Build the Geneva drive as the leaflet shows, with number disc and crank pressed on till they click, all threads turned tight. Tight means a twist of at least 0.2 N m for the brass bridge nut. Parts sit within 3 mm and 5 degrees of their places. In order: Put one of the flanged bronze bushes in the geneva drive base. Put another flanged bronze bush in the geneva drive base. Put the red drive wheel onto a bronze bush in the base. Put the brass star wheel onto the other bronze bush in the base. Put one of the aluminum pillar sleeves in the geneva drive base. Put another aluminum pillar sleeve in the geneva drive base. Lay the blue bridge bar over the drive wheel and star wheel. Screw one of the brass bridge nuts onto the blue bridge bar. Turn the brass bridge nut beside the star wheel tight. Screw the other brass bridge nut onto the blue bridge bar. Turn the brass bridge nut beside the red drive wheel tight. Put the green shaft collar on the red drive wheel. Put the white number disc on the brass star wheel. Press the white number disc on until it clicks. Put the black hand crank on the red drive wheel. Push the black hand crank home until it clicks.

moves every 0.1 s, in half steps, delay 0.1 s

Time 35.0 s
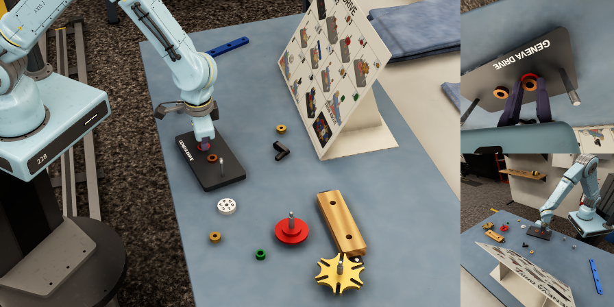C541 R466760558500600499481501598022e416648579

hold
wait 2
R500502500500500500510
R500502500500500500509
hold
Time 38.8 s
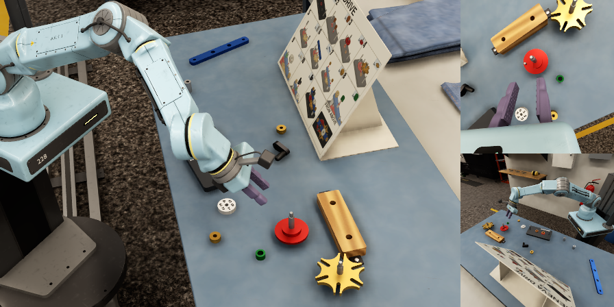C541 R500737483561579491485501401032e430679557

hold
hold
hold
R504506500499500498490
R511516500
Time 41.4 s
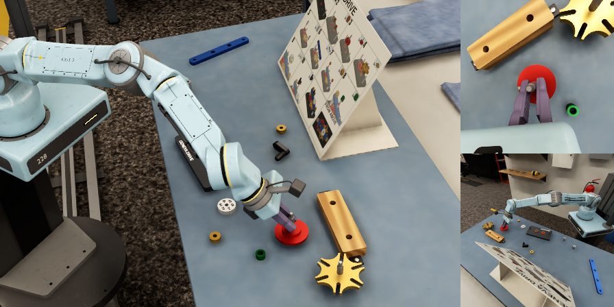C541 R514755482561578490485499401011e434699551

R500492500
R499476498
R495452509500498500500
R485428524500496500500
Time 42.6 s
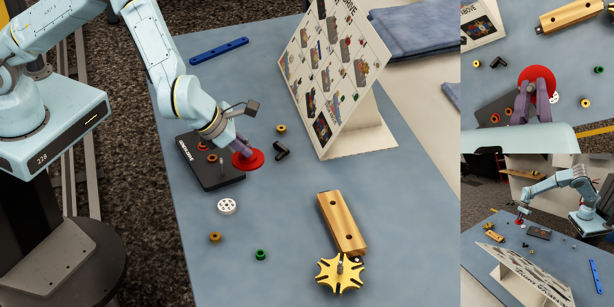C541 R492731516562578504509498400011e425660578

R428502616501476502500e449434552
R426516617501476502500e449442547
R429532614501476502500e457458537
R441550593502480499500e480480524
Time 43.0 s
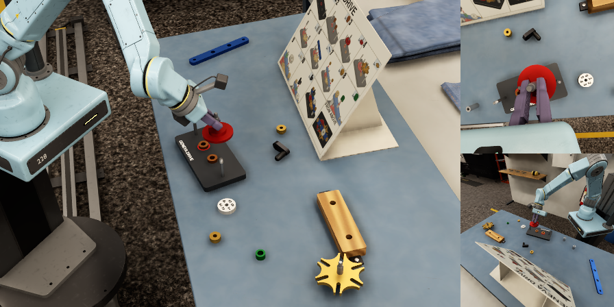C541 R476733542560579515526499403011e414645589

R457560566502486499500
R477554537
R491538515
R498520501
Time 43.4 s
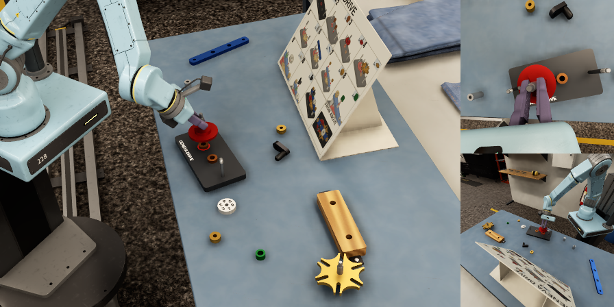C541 R468745554559578521534499406011e413644593

R499508498
hold
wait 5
R500502500
R498504501
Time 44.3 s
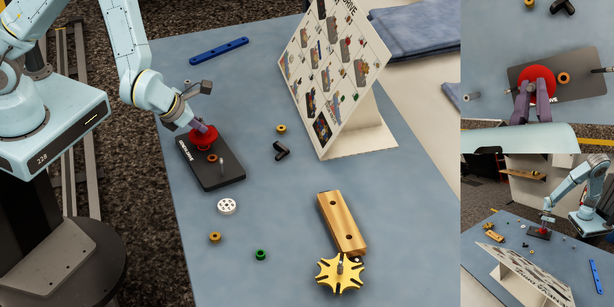C541 R468746554559578521534499406011e415646592

R496506502
R496506502
R498508501
R500510500
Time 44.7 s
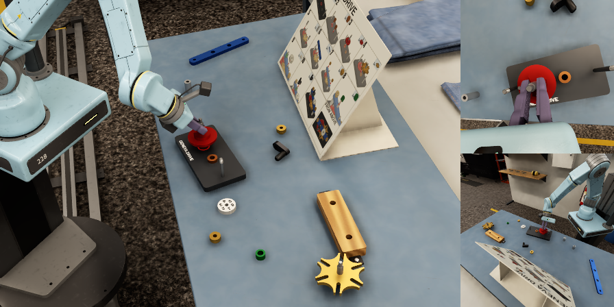C541 R467748554559578521534499406011e415646592

R500510500
R500508500
R500508500
R500510500
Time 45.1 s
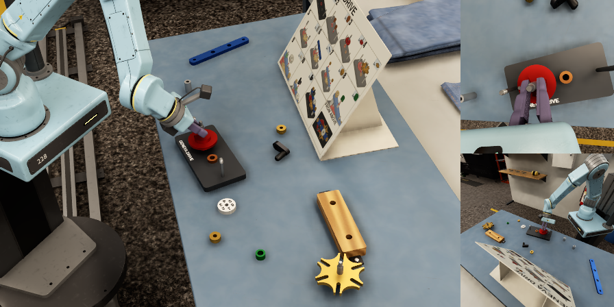C541 R467750554559578521534499406011e417648592

R500512500
R500510500
R500506500
hold
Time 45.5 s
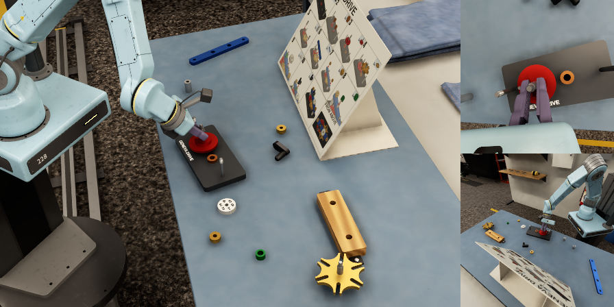C541 R468752554558578521534499406011e418649592

hold
hold
hold
R500502500500500500519
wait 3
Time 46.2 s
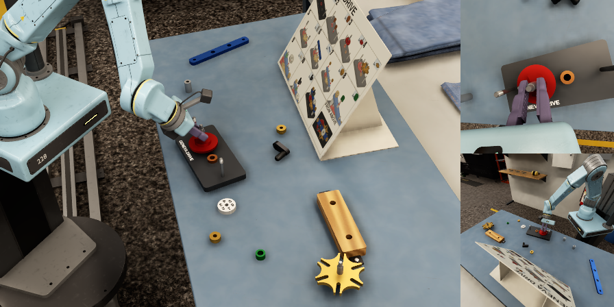C541 R467753554559578521534499406018e418650591

hold
hold
R500498500
R499492498
R501480497
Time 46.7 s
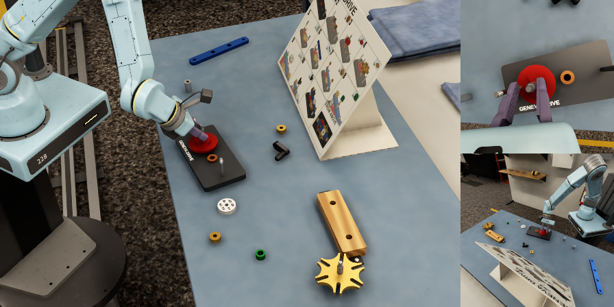C541 R467752554559578521534499406030e418649591

R501458497
R504442494500502500500
R511436482501508497500
R524450461502514495500
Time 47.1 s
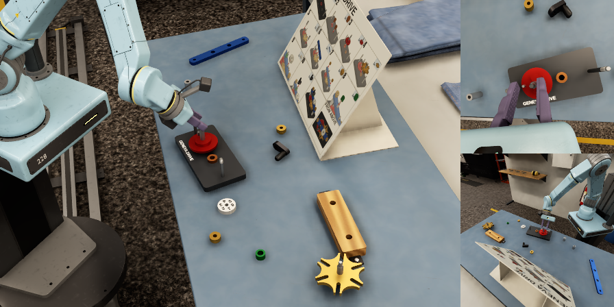C541 R468742553559578520533499406030e413644592

R538472434502524490500
R547490415502532486500e532530479
R553496408502534486500e540540477
R555498403501534484500e540544473
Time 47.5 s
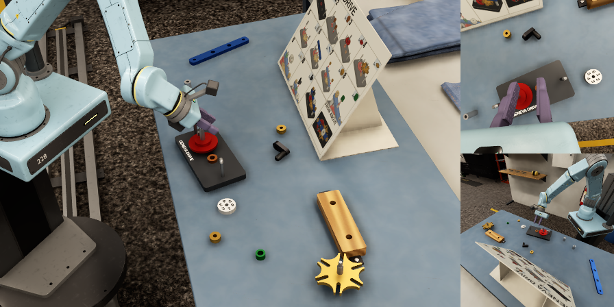C541 R477737537568573509514499401030e414645589

R552500406501534484500e539546474
R552500402499536483500e539550476
R552498402497536484500e538552476
R551498404497534484500e536554477
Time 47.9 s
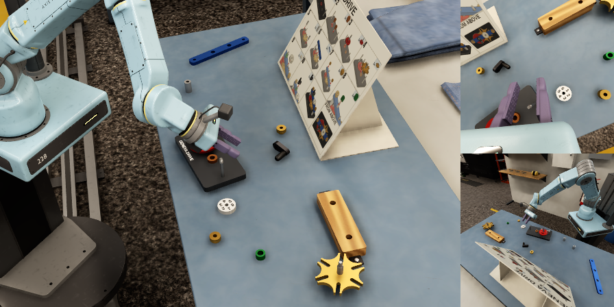C541 R488736516576564491488500401030e423655584

R550498403495534485500
R549500401495536485500
R548498403493536485500
R550500403493536485500
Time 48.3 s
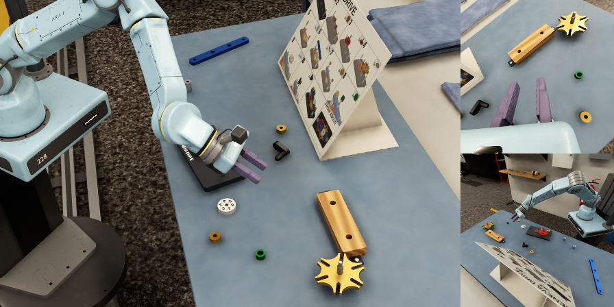C541 R499735495577555469462500407030e430667578

R549500405492534486500
R547500404492534486500
R547504406491532489500
R543514421491526491500
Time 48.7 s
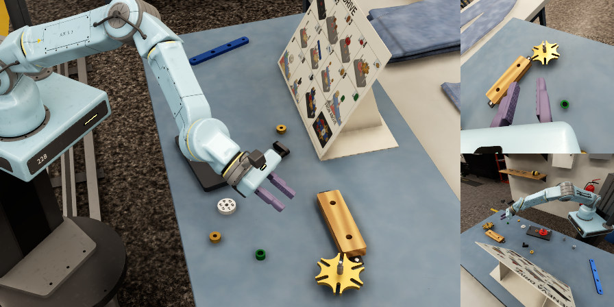C541 R510735474571545447440500420030e435681569

R537530441495516494500
R536544457498508496500
R531550466
R528552474e483556438
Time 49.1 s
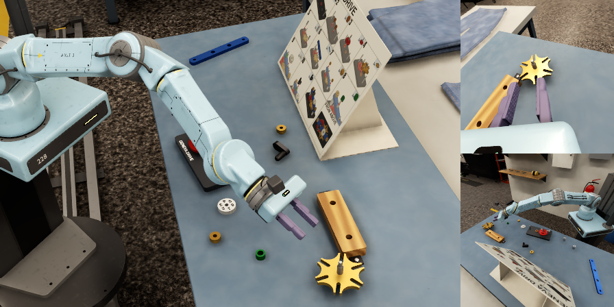C541 R519742462567541438432500427030e435695555

R520540482501500502500e477540440
R512518488500500500500e479520453
R507502492
hold
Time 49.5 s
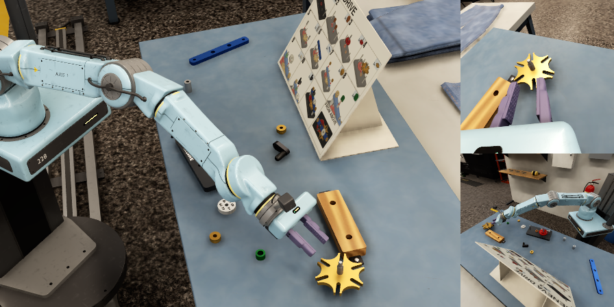C541 R522749458567541438432500427030e431703543

hold
hold
hold
R502508499
R504516498e492514488
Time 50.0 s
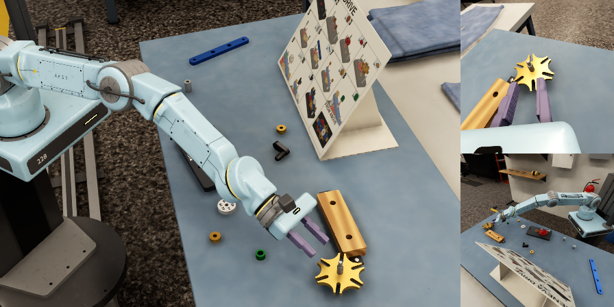C541 R522749458567541438432500427030e430703542

R504526498e491520475
R505530498e489530476
R504532498500498500500e492528488
R504524500e499524498
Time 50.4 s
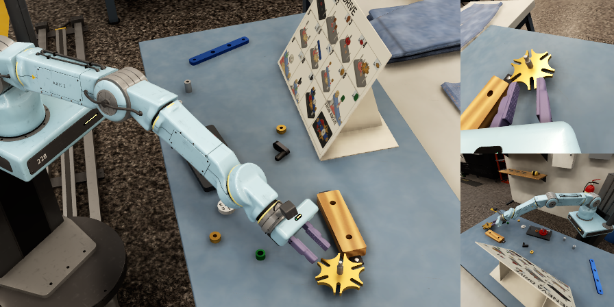C541 R523754458567541438432500427030e428708538

R503516503e503518501
R504510505e500508500
hold
hold
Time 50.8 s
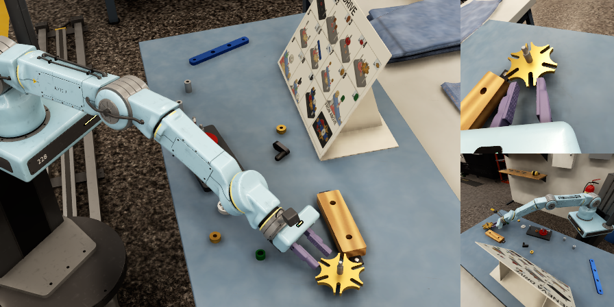C541 R524758459567541438432500426030e428712538

hold
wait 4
R500500500500500500470
hold
hold
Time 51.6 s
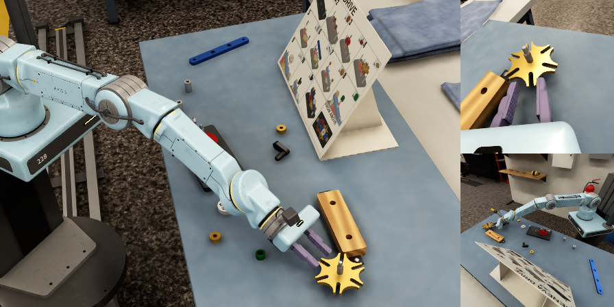C541 R524758458567541438432500426029e428712538

hold
hold
hold
hold
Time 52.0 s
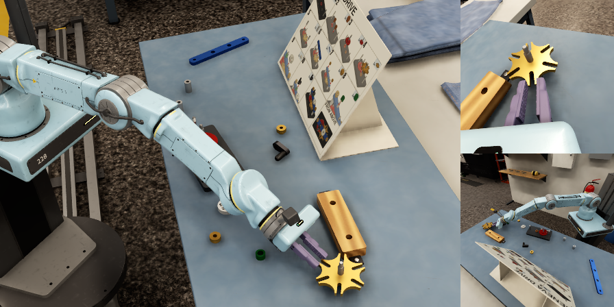C541 R524758459567541438432500426015e428712538

hold
R500500500
R500496500
R492502497501500502500
R487508495502496504500e482488475
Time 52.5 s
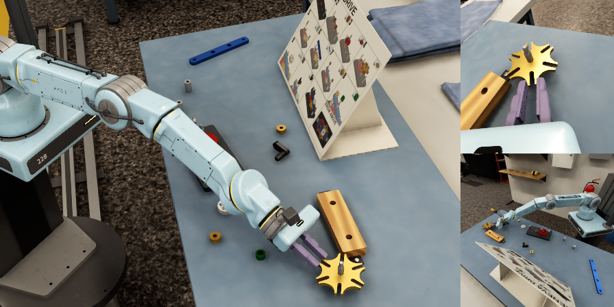C541 R524758459567541438432500426015e428711538

R489504496501492502500e467484460
R493490499499490498500e463480453
R492484501498486496500
R488486499499482498500
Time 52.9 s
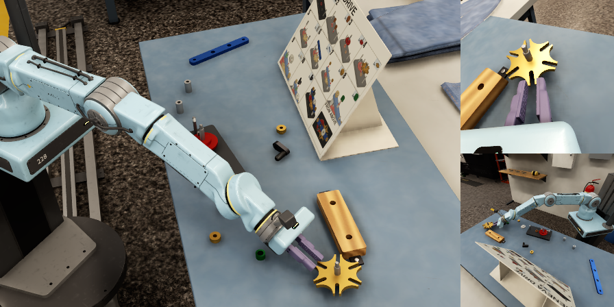C541 R522758458570542442436500423015e423708531

R487492495499484498500
R492496497499488498500
hold
R497498499500498500500
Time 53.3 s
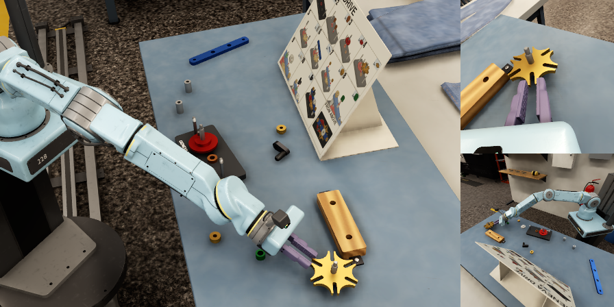C541 R519756457576541450445500416015e414707521

hold
R500500500
hold
hold
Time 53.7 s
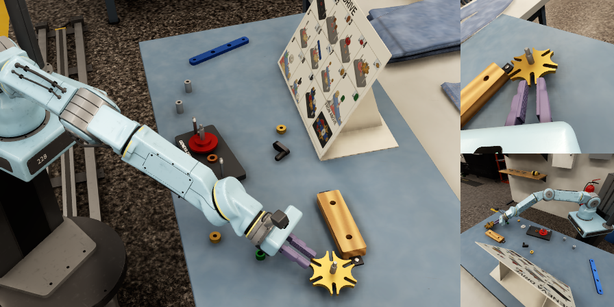C541 R519756457577541451446500416015e414706521

hold
R493502503500498500500
R486502508500494500500
R476500515500490500500
R471498524500488500500
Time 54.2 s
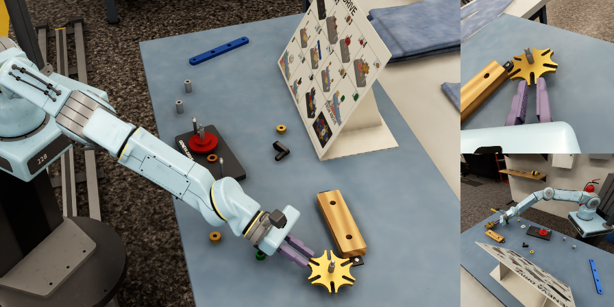C541 R518756458578541452448500415015e411706518

R468496532500488500500
R472494535499490498500
R475496538499490498500
R475496538500492500500
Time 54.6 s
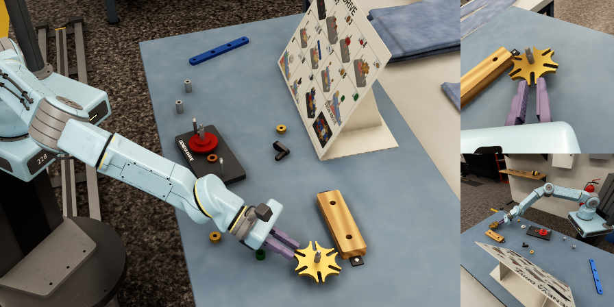C541 R511756465581541459455500411015e399702510

R474498540500492500500
R476498539499492498500
R480502533502492499500
R484504527502492499500
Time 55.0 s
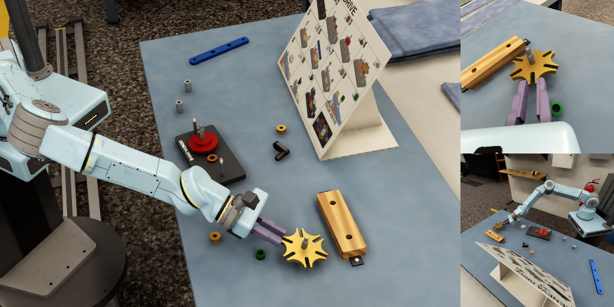C541 R506756473584541464461499408014e390701505

R486508526500492500500
R487510524500492500500
R491506519500494500500
R492504512501496502500
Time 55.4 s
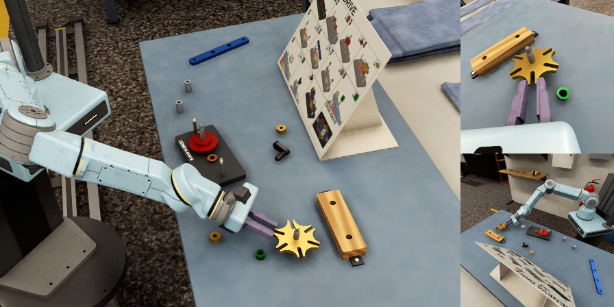C541 R503757479586540469466500406014e385701502

R496502506
hold
hold
hold
